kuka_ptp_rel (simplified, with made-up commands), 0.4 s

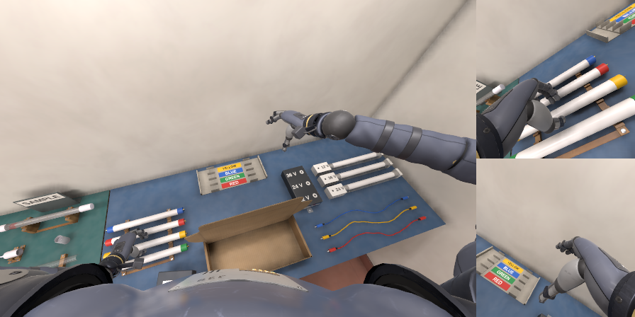R joints 71 58 -88 113 46 -34 53, 549 -139 1121, 13 29 -95, 89 39 24, 96, tips 15 -12 123, 21 106 124, 4 106 125, -13 107 122, -28 104 102. L joints 19 73 -105 107 -48 -53 149, 235 374 830, 10 -12 -99, -96 -27 -7, 35, tips 15 -22 124, 23 -72 125, 6 -72 125, -10 -40 66, -22 -39 60. Torso joints 893. Base. Head 0 56. Camera 122 0 1592, 57 0 -82, 0 -100 0

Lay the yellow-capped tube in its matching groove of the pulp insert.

R: PTP_REL {A1 0.00, A2 -0.05, A3 -0.01, A4 -0.05, A5 0.00, A6 -0.01, A7 0.00}
L: PTP_REL {A1 -1.13, A2 -3.04, A3 0.54, A4 -4.40, A5 -0.79, A6 0.46, A7 1.81}
L: GRIP(22.1)
L: SET_thumb({thumb_x 0.2, thumb_y -7.1, thumb_z 0.0})
L: SET_index({index_x 0.1, index_y 5.9, index_z 0.1})
L: SET_middle({middle_x 0.0, middle_y 7.0, middle_z 0.0})
